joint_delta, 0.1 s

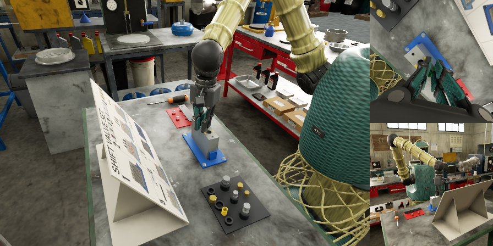R joints 150 14 35 108 -32 -58 2, 663 -46 120, 0 0 -100, 68 -74 0, 11. Torso joints 480. Camera 876 511 554, -21 -78 -59, -97 26 1

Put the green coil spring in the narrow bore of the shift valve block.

R500499499502499504501497
